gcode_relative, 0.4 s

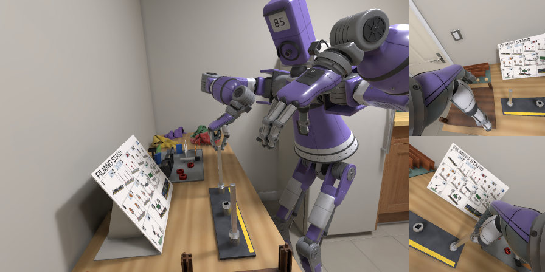R 462 -39 1012, 2 -1 -100, 92 -40 2, 2, tips 15 34 124, 16 58 126, 7 45 63, -10 43 55. L 528 373 1161, 0 -26 -97, -100 0 0, 96, tips 15 12 123, 21 -106 124, 4 -106 125, -13 -107 122. Base. Camera 871 710 1283, -41 -88 -25, -90 44 -6

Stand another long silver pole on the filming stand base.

T1 G91 G1 X-0.2 Y0.3 Z-9.1 A0.0 B0.0 C0.0 S0.0
